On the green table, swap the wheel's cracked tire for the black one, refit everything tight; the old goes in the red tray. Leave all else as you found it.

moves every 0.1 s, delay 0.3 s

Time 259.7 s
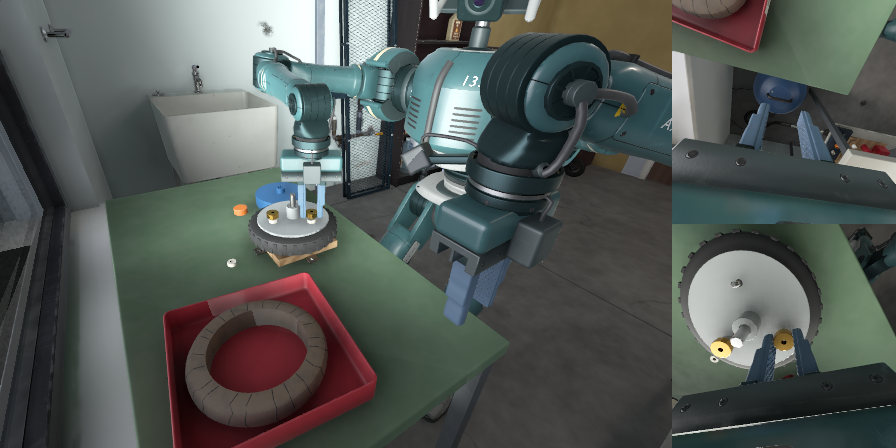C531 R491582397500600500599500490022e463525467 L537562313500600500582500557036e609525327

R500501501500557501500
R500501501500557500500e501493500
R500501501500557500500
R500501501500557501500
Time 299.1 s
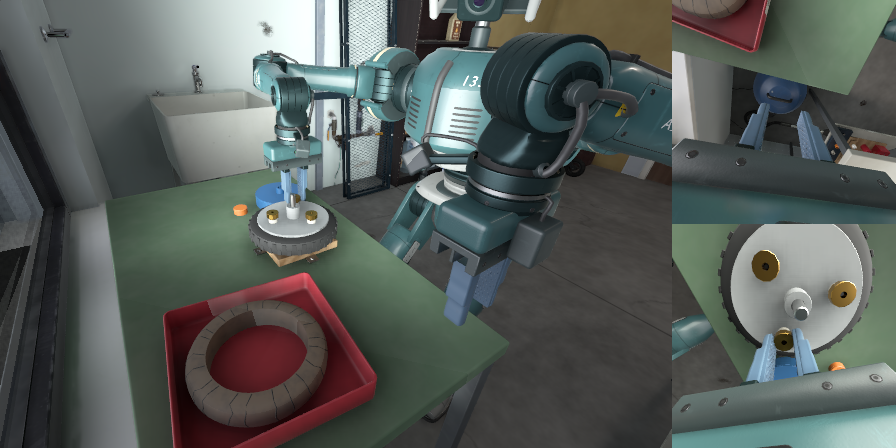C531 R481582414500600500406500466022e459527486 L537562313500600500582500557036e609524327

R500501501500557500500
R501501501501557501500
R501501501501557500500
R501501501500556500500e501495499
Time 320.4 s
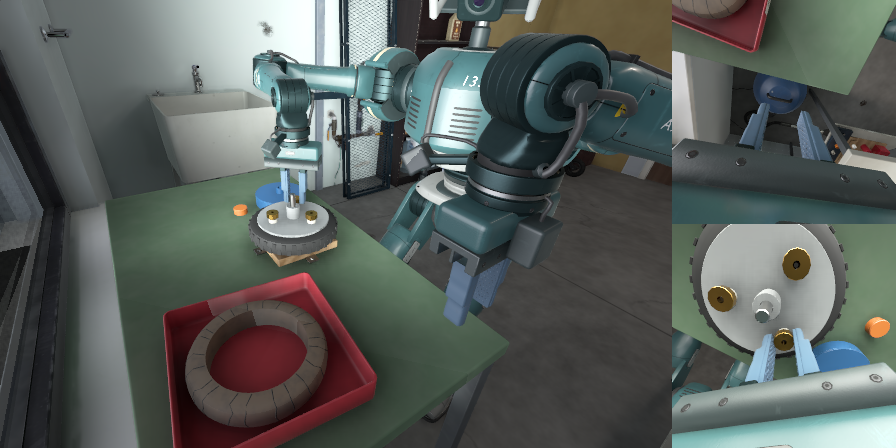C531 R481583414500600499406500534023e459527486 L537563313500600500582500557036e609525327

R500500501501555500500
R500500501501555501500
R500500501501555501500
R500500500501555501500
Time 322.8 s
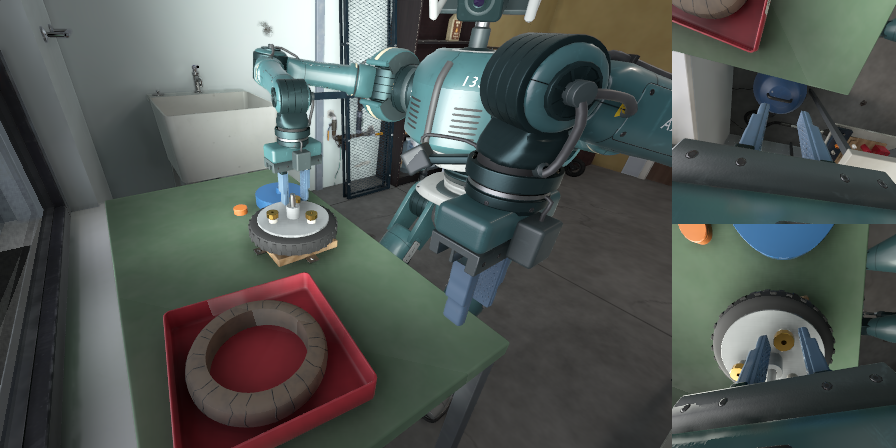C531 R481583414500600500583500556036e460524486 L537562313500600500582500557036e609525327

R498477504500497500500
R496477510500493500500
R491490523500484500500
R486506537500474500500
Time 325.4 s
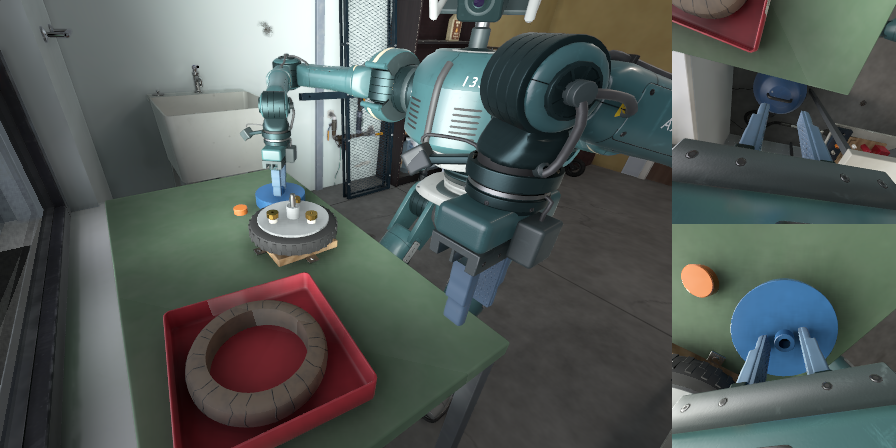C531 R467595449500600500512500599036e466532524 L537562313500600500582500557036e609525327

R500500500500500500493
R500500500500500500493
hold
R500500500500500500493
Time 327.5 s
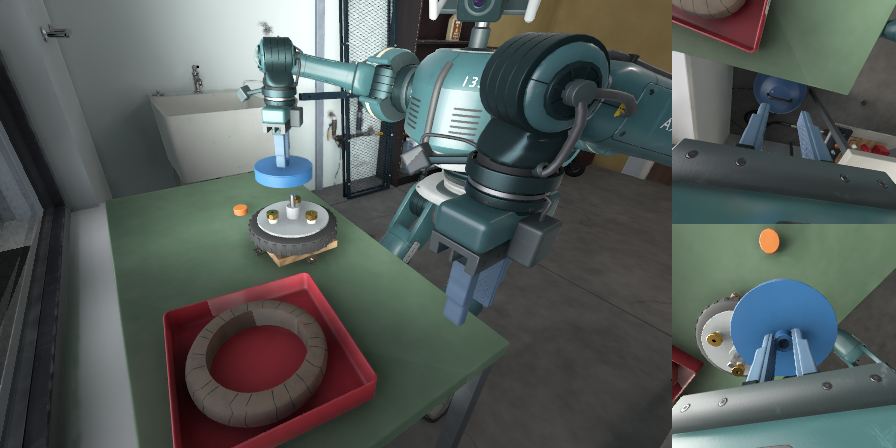C531 R475565422500600500512500599021e460518495 L537562313500600500582500557036e608525327

R509502470e505497470
R505504484
hold
R500501499
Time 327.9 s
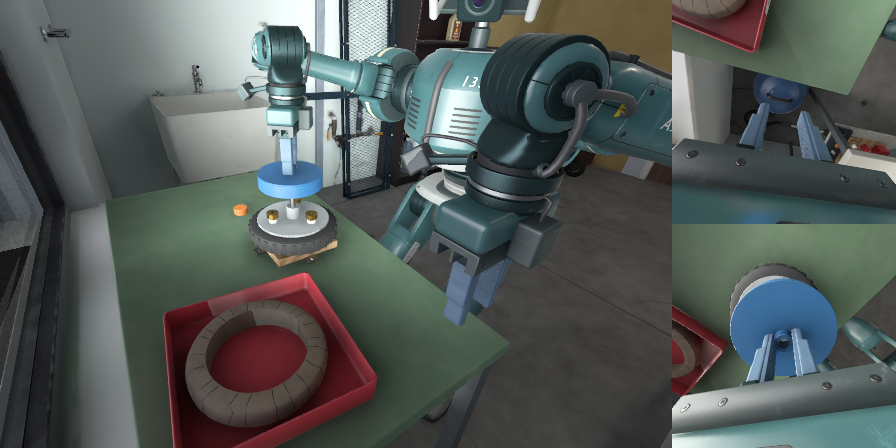C531 R481563404500600500512500599021e463515476 L537563313500600500582500557036e609525327

R500501500500500501500
hold
hold
R499506500
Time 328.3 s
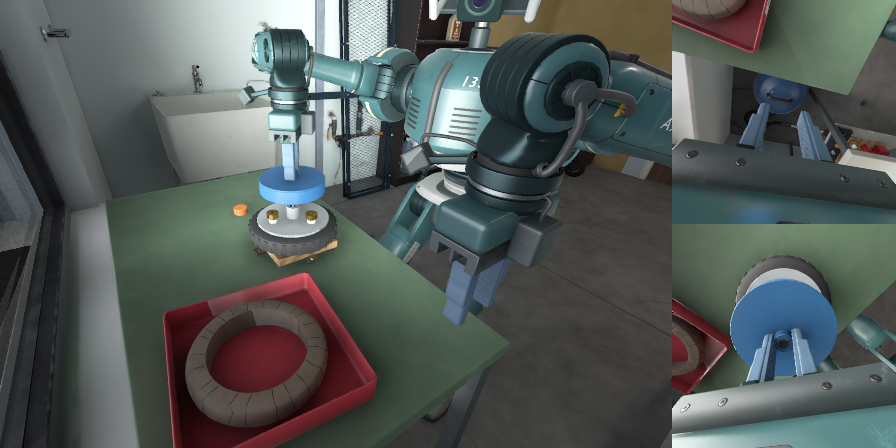C531 R482564402500600500512500599021e463515475 L537562313500600500582500557036e609525327

R499514500
R500520501
R500520501
R500519500
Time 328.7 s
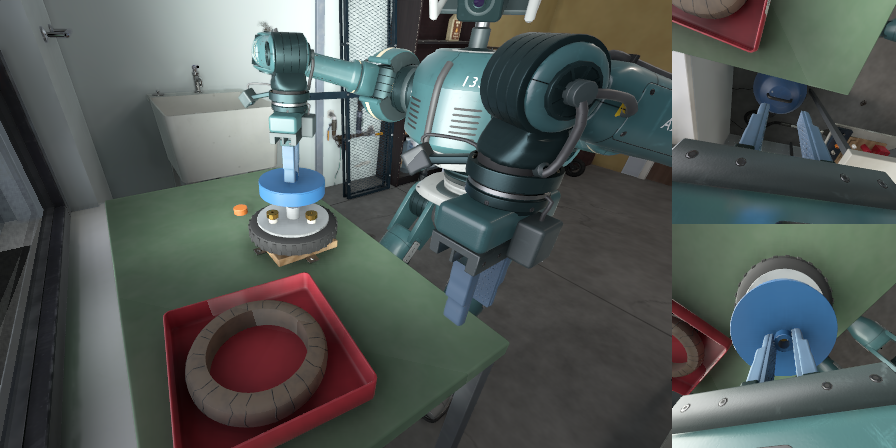C531 R481567402500600500512500599021e462517475 L537562313500600500582500557036e609525327

R501518500
R500517500
R500515500
R500509500
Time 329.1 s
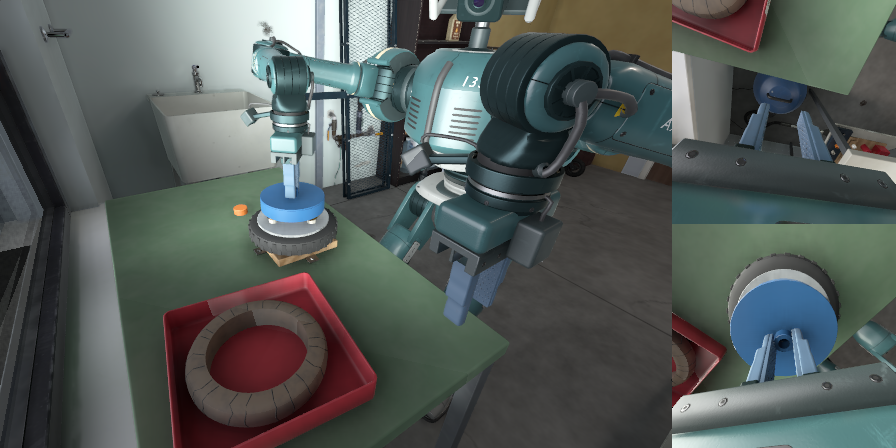C531 R481575402500600500512500599021e462521475 L537562313500600500582500557036e609525327

hold
hold
R500502500500500499514
hold
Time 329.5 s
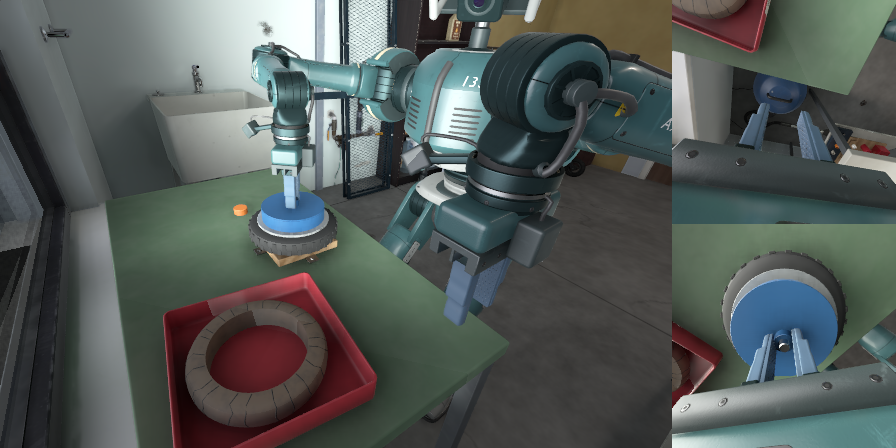C531 R481579402500600500512500599021e461522475 L537562313500600500582500557036e609525327

R500501500500500500500
hold
hold
hold
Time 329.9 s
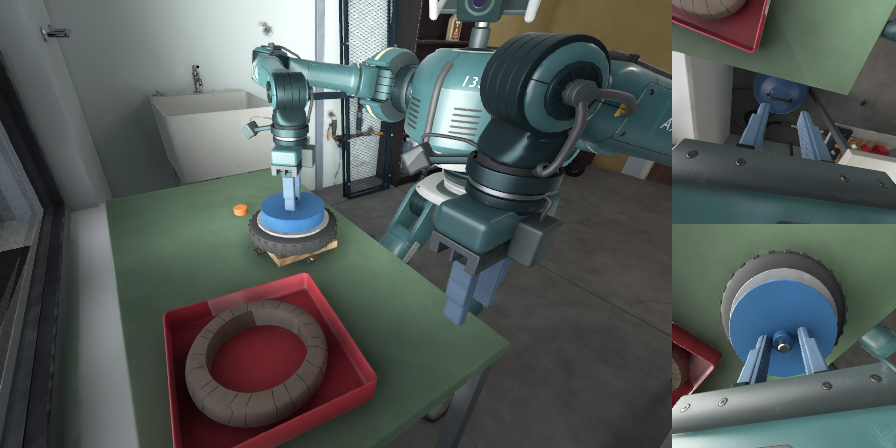C531 R481579402500600500512500599035e461523475 L537562313500600500582500557036e609525327

R500494500
R500485500
R500473500
R498468501500500500512
R492477506
R485491513
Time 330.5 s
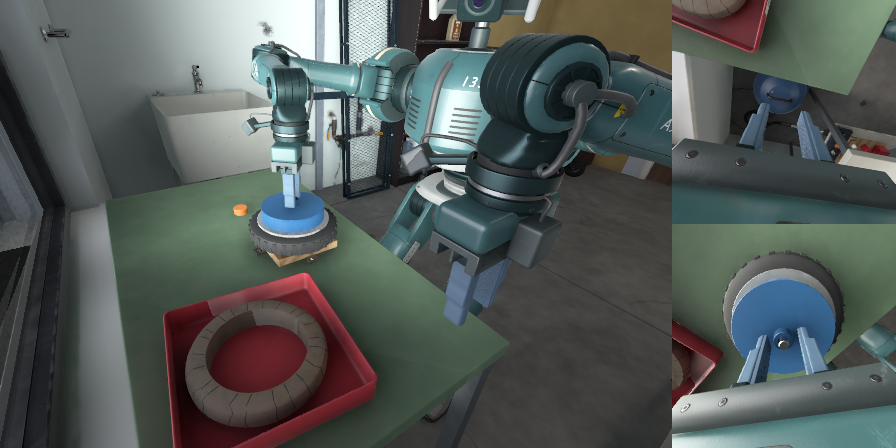C531 R481575402500600500512500599035e462520475 L537562313500600500582500557036e609525327

R475506522
R467517528
R462523532
R460525533
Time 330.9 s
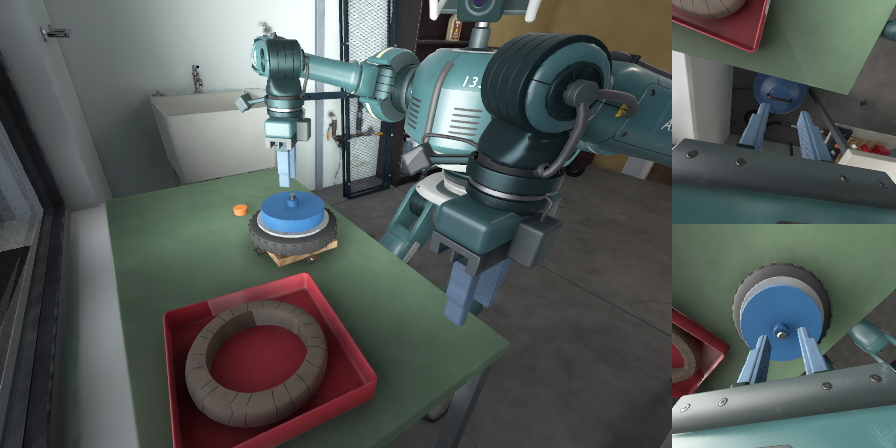C531 R477567406500600500512500599035e461519481 L537562313500600500582500557036e609525327

R461529533
R463531531
R466530529e502510524
R471527525
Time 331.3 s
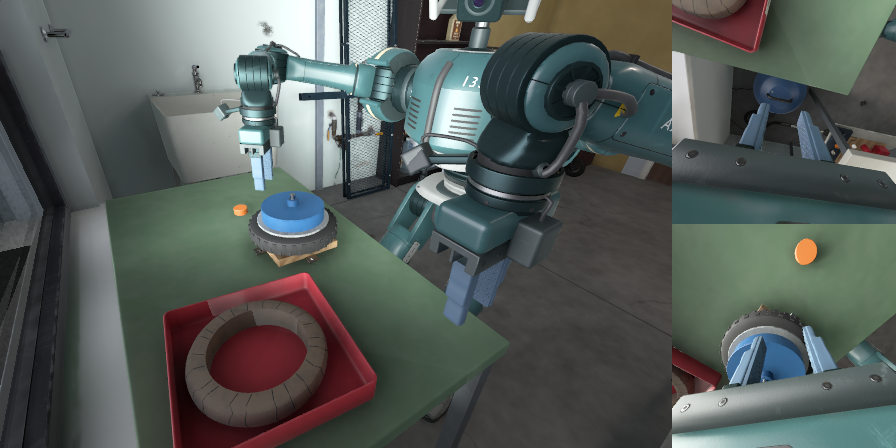C531 R460577419500600500512500599047e459525496 L537562313500600500582500557036e609525327

R480522517
R490516509
R496508503
hold
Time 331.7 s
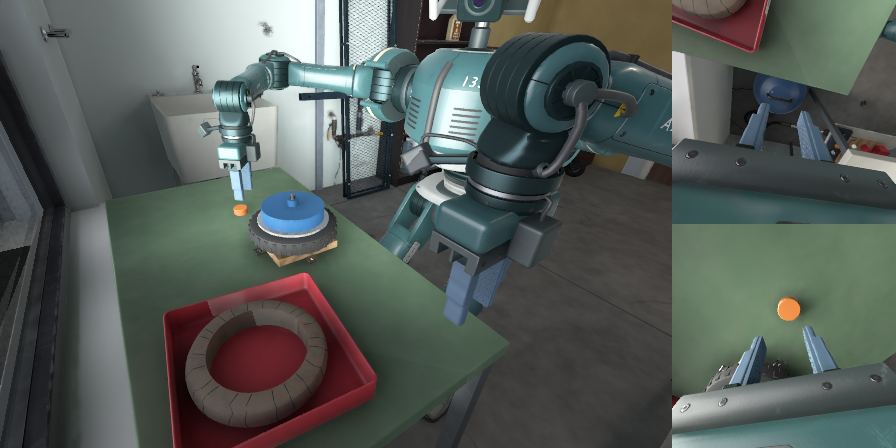C531 R446590431500600500512500599047e460530505 L537562313500600500582500557036e609525327

hold
hold
R500507500
R499514500
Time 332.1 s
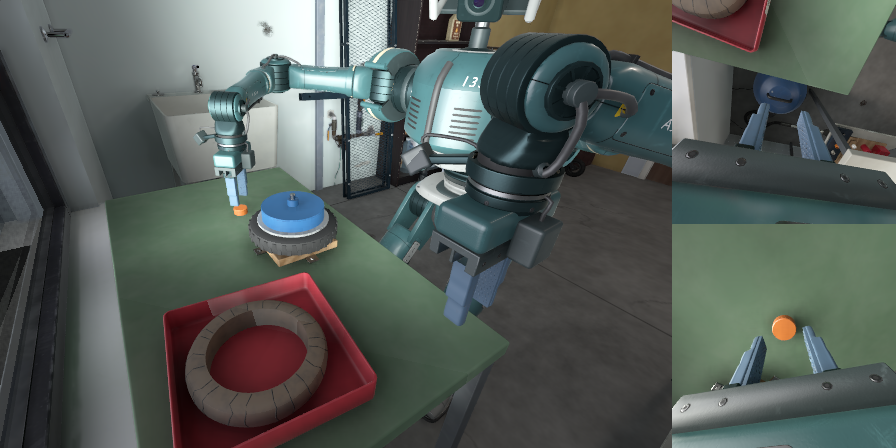C531 R445593432500600500512500599047e460531505 L537562313500600500582500557036e609525327

R498518501
R499516500
R500510500
R500503500
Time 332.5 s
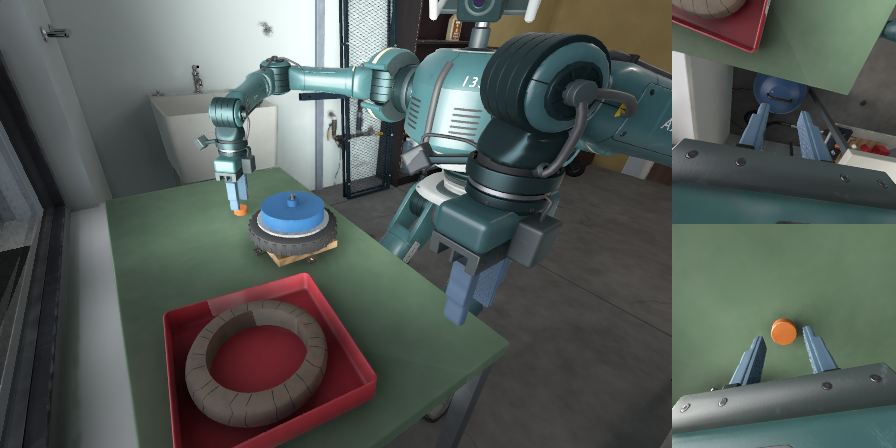C531 R444597432500600500512500599047e460532505 L537562313500600500582500557036e609525327

hold
R500500500500500500460
R500500500500500500460
R500500500500500500460
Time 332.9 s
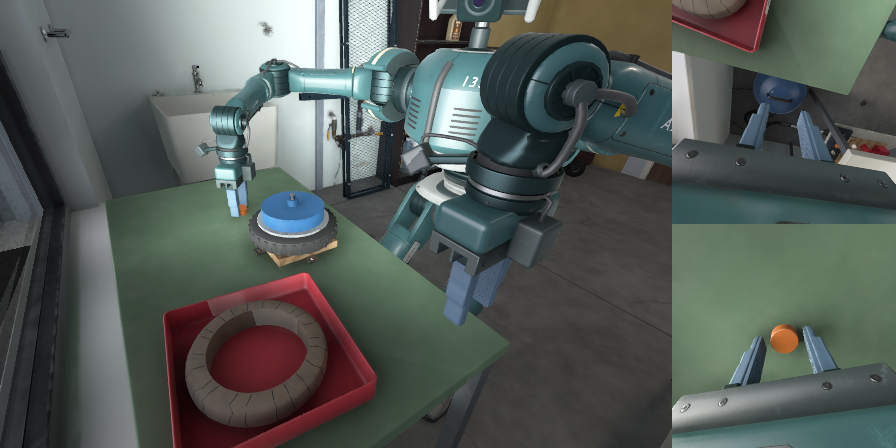C531 R444600432500600500512500599047e460533505 L537562313500600500582500557036e609525327

R500500500500500500467
hold
hold
R500493500
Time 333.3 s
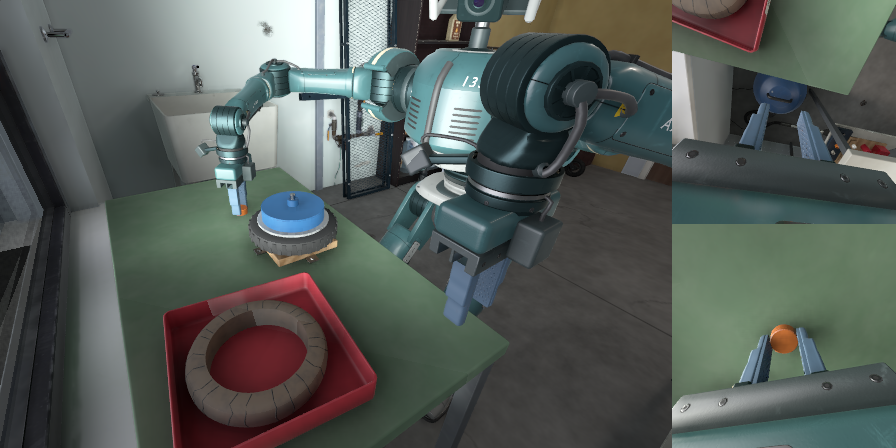C531 R444600432500600500512500599032e460533505 L537562313500600500582500557036e609525327

R501484499
R506473495
R513467490
R523464480
R532466473e498482478
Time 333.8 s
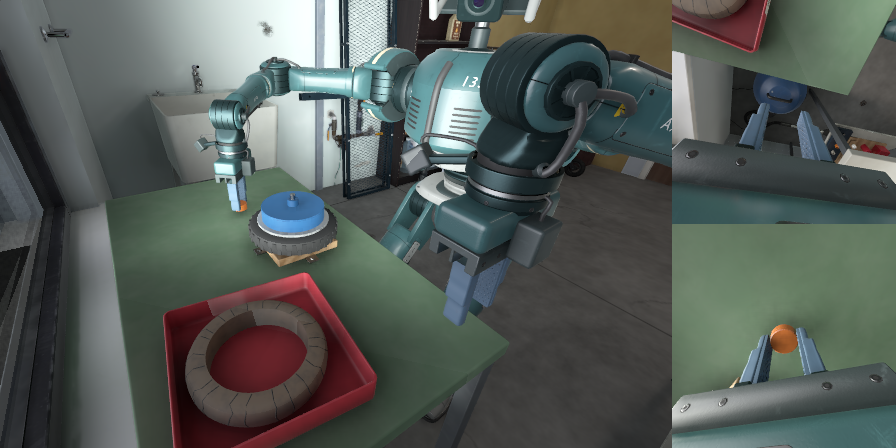C531 R445594431500600500512500599032e460531505 L537562313500600500582500557036e609525327

R536467469
R538468468
R540472466
R541477465
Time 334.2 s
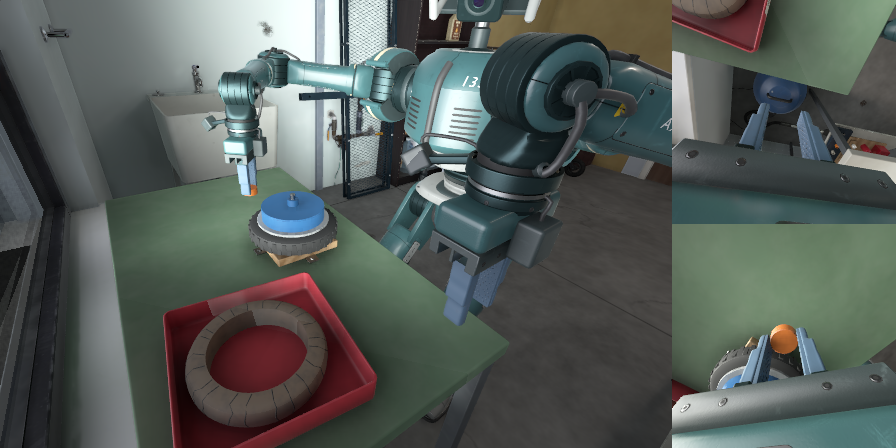C531 R458579421500600500512500599032e459524497 L537562313500600500582500557036e608525327

R538483468
R533488473
R522495482
R511501490
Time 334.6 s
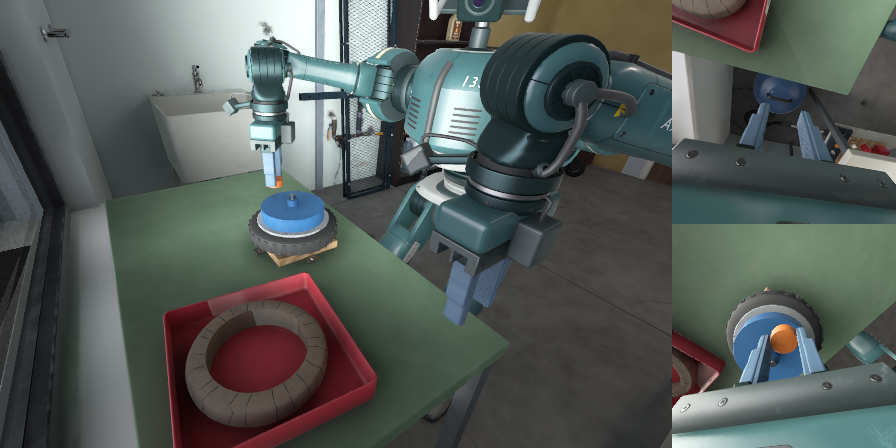C531 R475569407500600500512500599032e461519481 L537562313500600500582500557036e608525327

R504503496
hold
hold
hold
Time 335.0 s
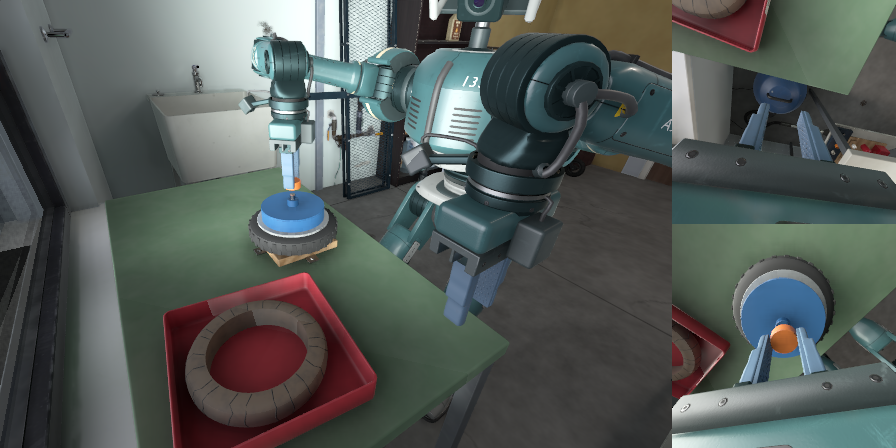C531 R482568402500600500512500599032e462518475 L537562313500600500582500557036e608525327

R500504500
R500509500
R500512500
R500511500
R500510500
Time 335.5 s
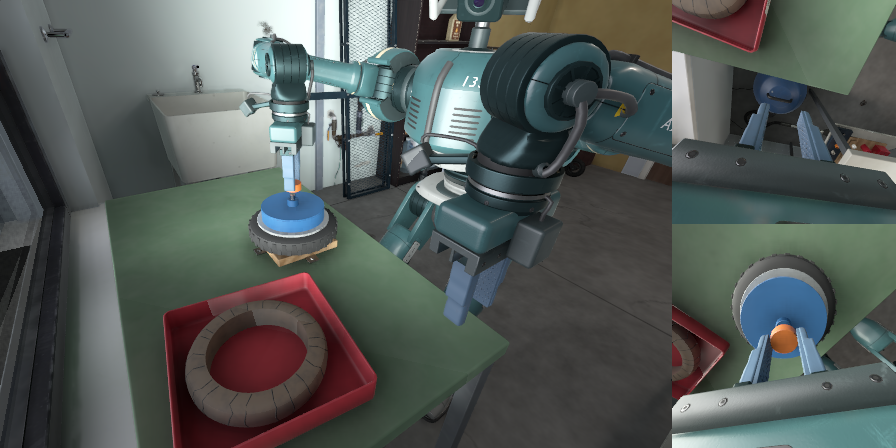C531 R482570402500600500512500599032e462519475 L537562313500600500582500557036e609525327

R500512500
hold
hold
R499507501
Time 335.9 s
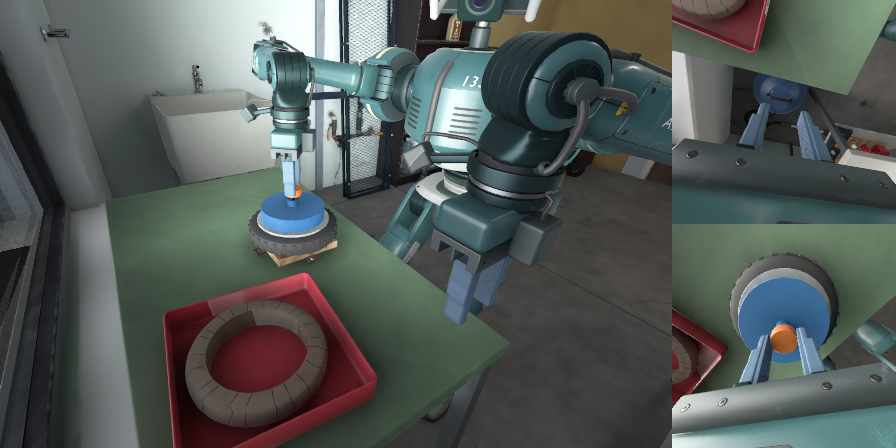C531 R482571402499600499512501599032e462520475 L537562313499600500582501557036e609525327

R499503501
R499501501
R498500500
R498501500
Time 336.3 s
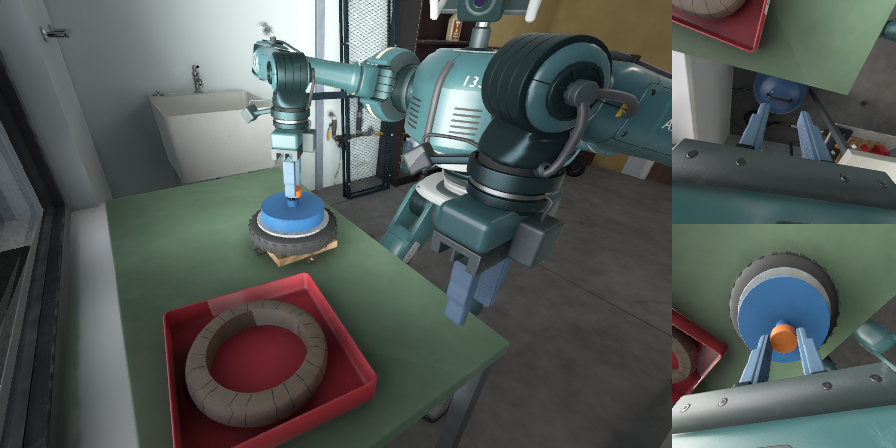C531 R482572402500600500512500599032e462520475 L537563313500600500582500557036e609525327

R499503500
hold
hold
R499503500500500498500
R499503500500500496500
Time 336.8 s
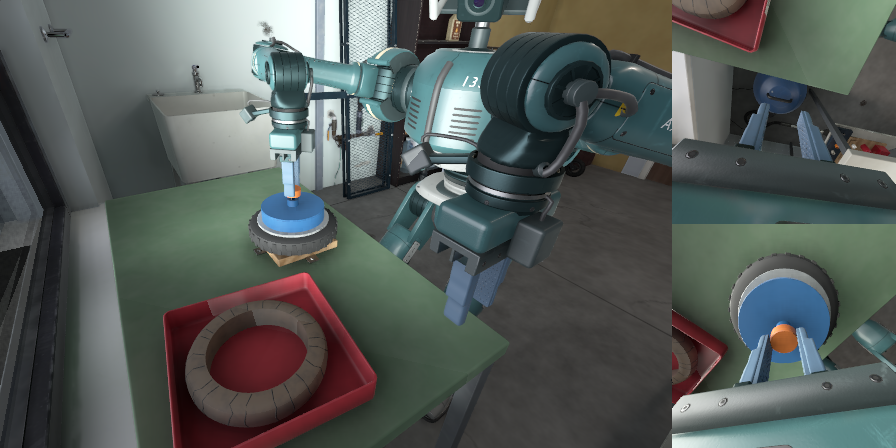C531 R481572402500600500512500599032e462520475 L537562313499600500582501557036e609525327

R499503500499500495500
R499503500499500496500
R499500500499500497500
hold
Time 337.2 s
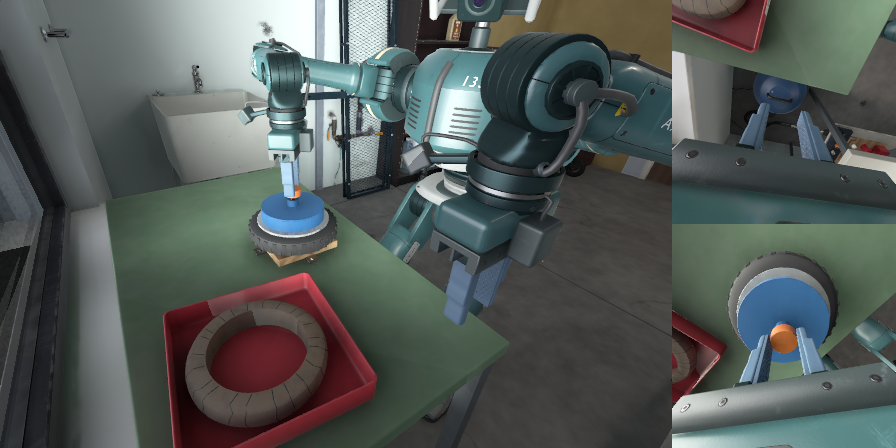C531 R481572402505600500512500599032e461521476 L537562313500600500582500557036e609525327

hold
R500503500
R500506500
R500505500
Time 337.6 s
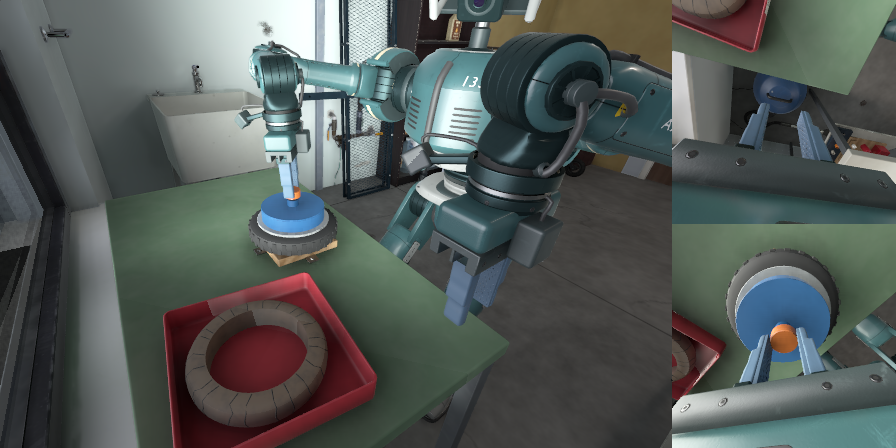C531 R481573402508600499512500599032e461522476 L537562313500600500582500557036e609525327

hold
hold
hold
R500505500
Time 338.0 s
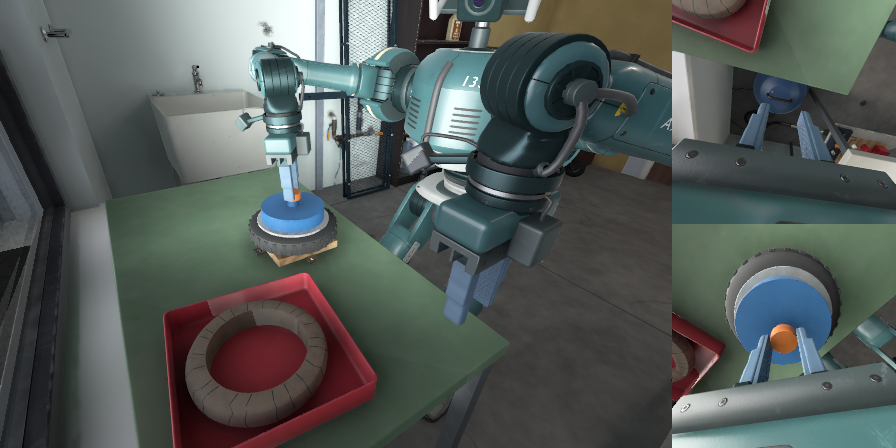C531 R481574402508600498512501599032e461523477 L537562313500600500582500557036e609525327

R500509500
R500512500
R500516500
hold
R500517500
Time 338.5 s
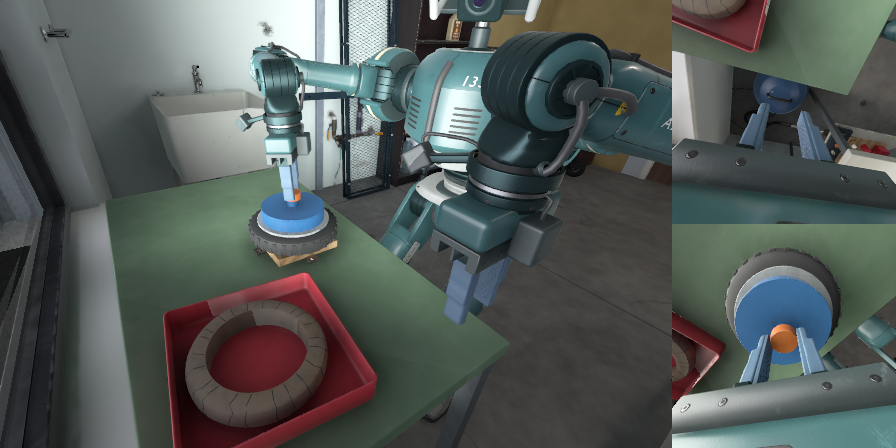C531 R481574402508600498512501599032e461523477 L537562313499600500582501557036e609525327

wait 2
R500512500
R500507500
R500502500
R500498500
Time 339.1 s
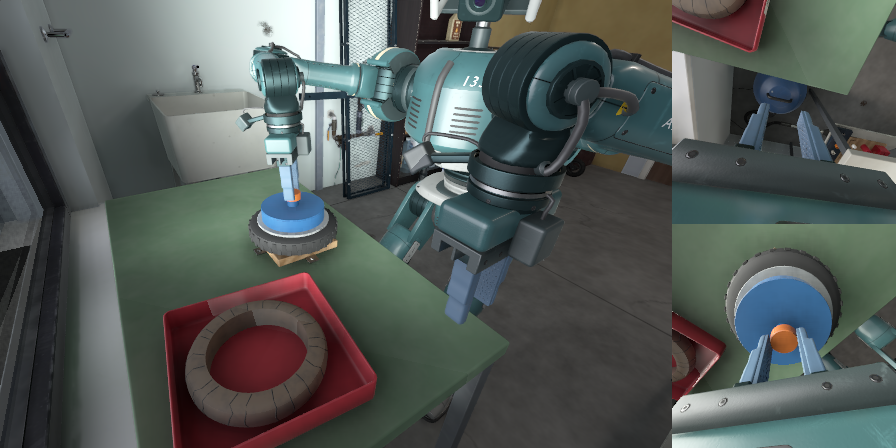C531 R481574402507600498512501599032e461523477 L537562313499600500582501557036e609525327

R500497500
hold
hold
R500498500
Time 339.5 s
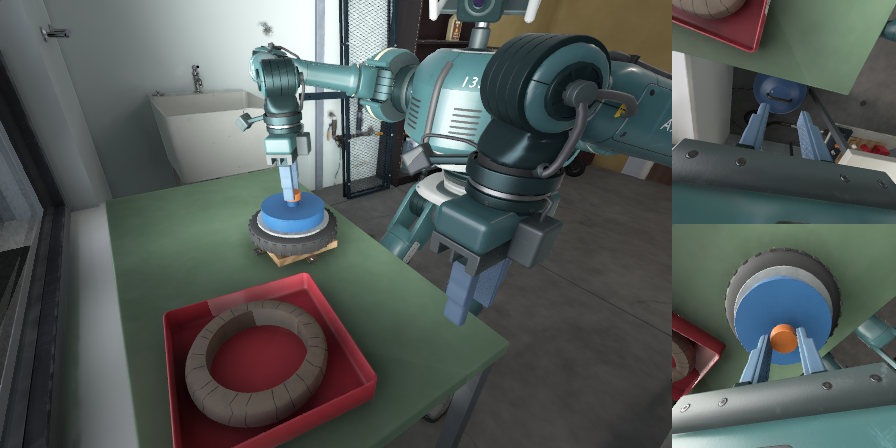C531 R481574402508600498512501599032e461523477 L537562313500600500582500557036e609525327

R500500500501500500518
hold
hold
hold
R500499500501500500520
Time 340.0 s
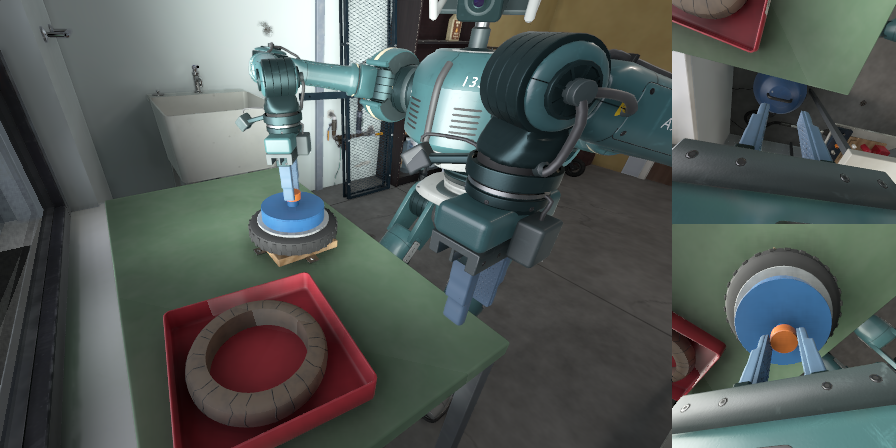C531 R481574402508600498512501599041e461523477 L537562313500600500582500557036e608525327

R500493500e501493500
R501484501500500500540
R505471508500500501540
R510462516500500503533
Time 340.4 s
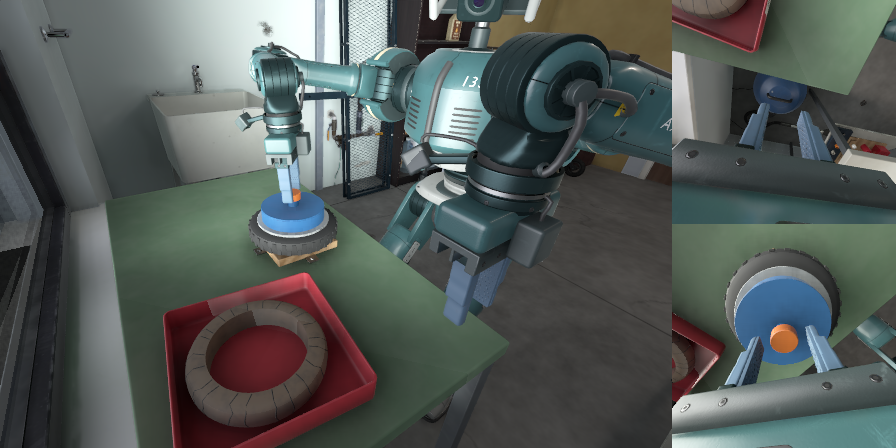C531 R481573402508600499512500599063e461522476 L537562313500600500582500557036e609525327

R517462526500500504500
R521468532501500504500
R518477527501500504500
R512486517
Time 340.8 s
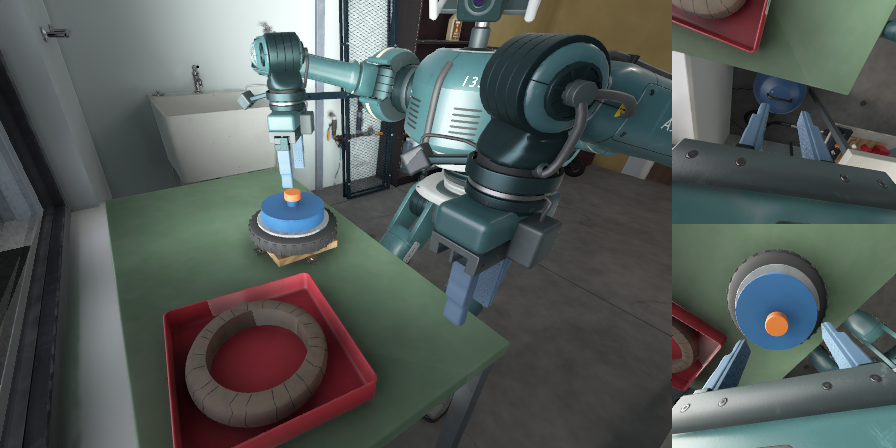C531 R484560407505600499512501599099e462514481 L537562313500600500582500557036e609525327

R505494508
R501498502501500500500
R500500500
hold
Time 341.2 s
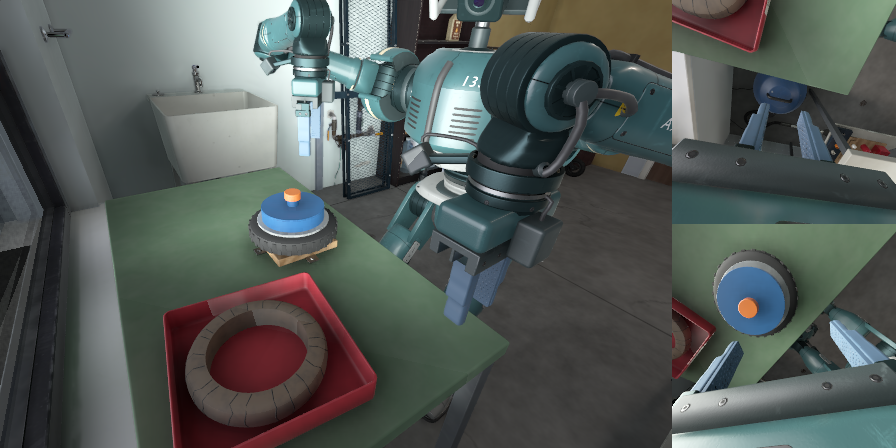C531 R491551417500600499512501599110e462510486 L537562313500600500582500557036e609525327

hold
hold
hold
hold
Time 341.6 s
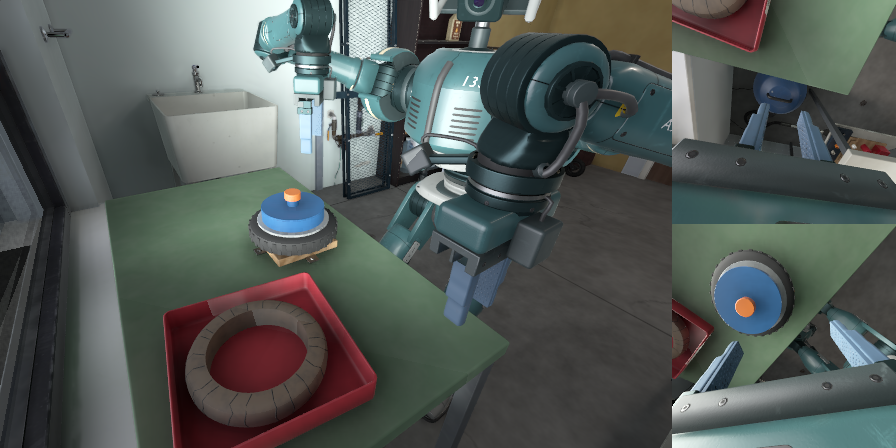C531 R491551417500600500512500599110e463510485 L537562313500600500582500557036e609525327

hold
hold
hold
hold
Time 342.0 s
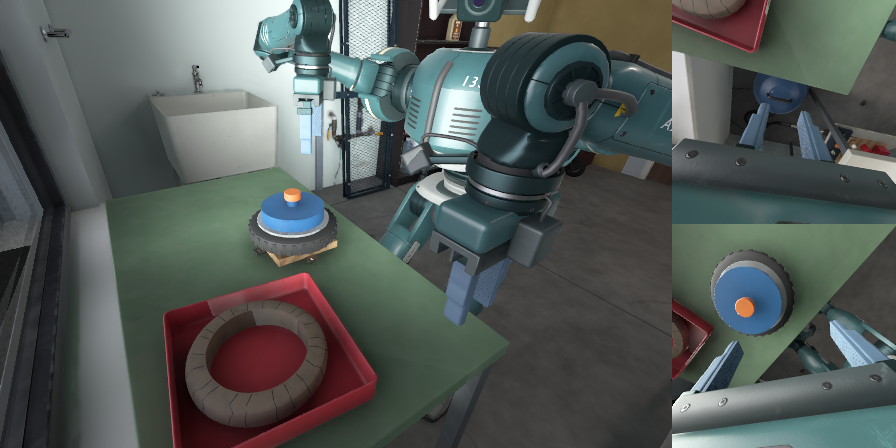C531 R491551417500600500512500599110e462510486 L537562313500600500582500557036e609525327

hold
hold
hold
hold
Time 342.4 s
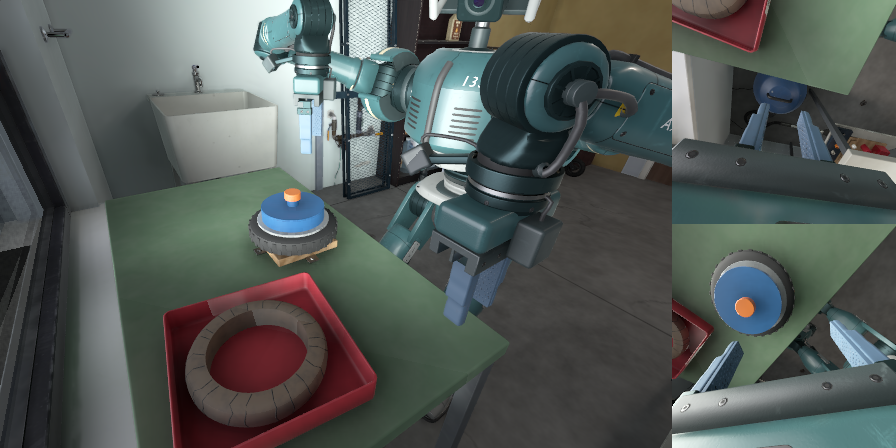C531 R491551417500600500512500599110e462510486 L537562313500600500582500557036e609525327

done
